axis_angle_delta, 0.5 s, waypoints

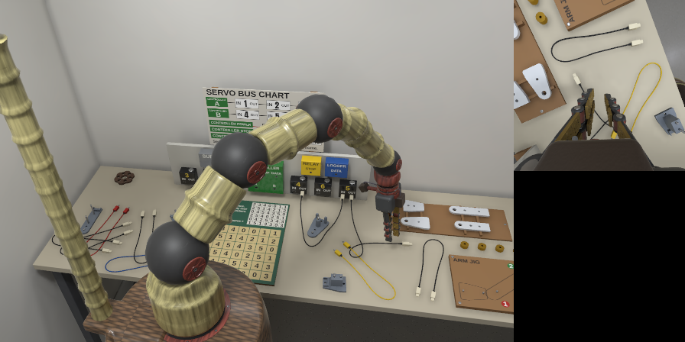R 607 -434 95, -5 -16 -99, -96 28 0, 21. Base. Camera -543 -373 1264, 74 24 -63, 27 -96 -5

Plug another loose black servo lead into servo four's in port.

position: -4.4 -3.7 0.0; rotation: 0.00 0.01 -1.00 34.8
base: 0.0 0.0 0.0
